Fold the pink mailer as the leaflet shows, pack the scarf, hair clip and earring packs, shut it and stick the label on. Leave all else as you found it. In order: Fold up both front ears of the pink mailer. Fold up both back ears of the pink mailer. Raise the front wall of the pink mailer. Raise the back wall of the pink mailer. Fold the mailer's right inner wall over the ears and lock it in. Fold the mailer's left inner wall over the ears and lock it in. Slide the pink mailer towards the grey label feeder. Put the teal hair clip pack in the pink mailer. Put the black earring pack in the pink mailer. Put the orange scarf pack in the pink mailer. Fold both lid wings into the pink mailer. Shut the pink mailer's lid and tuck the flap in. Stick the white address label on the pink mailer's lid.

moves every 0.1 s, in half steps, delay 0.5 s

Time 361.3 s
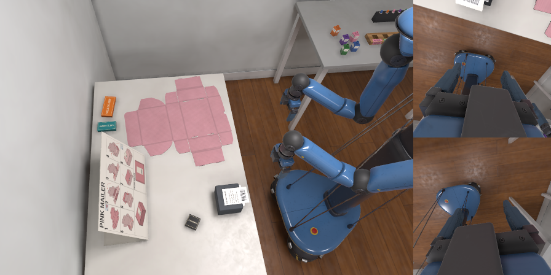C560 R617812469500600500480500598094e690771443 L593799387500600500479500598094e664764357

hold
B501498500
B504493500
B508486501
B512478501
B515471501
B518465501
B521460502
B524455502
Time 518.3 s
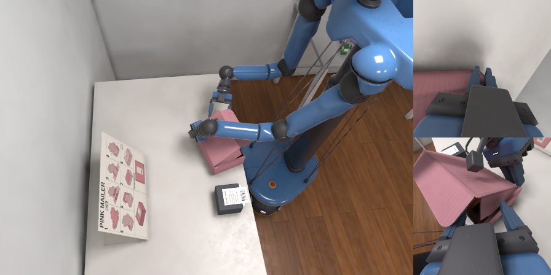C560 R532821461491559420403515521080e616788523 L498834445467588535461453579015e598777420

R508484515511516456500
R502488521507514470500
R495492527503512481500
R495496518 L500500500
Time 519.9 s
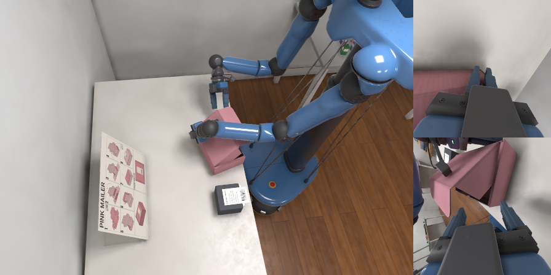C560 R533815475515564425442567546080e604787523 L500834443467588536462453580015e599778419

R518496460
R518498460
R513498475
hold
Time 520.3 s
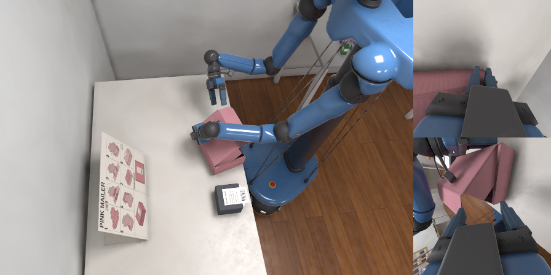C560 R532808473521567429452571552080e598785522 L501834442468588536463453580015e600778419

R500500500
hold
R500502500499500497500
R504514500501500494500
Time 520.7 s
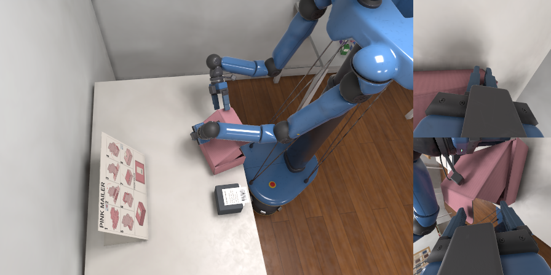C560 R536807465522567429453571552080e600786520 L501834442468587536463453580015e600778419

R506526501
R506534501494498515500
R505536503486496536500
R500530500482494547500
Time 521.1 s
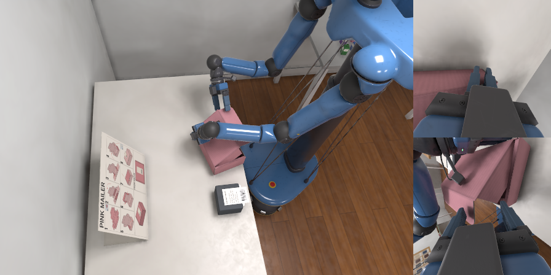C560 R536808465523566429453572552080e600786520 L501834442467588536463453580015e600778419

R491522495482490552500
R484514492486486554500
R480508490489486557500
R479502489490486558500
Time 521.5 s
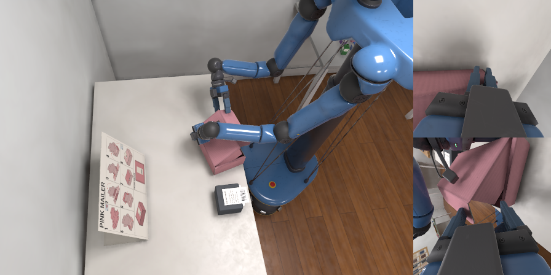C560 R537815465517565426445568548080e606787521 L501834442468587536463453580015e600778419

R480496490493486557500
R480492490497488559500
R480490490498490560500
R481486488500492561500
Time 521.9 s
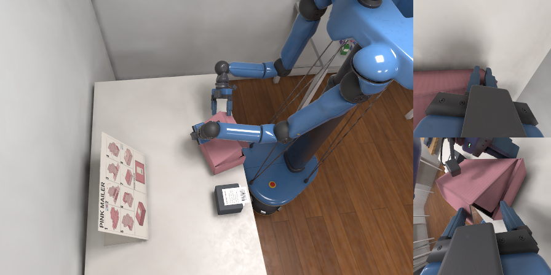C560 R534818464498559419417544534080e614788523 L501834442467587536463453580015e600778419

R485486490501494559500
R494496495498496544500
R501510498496500525500
R505518503494502517500
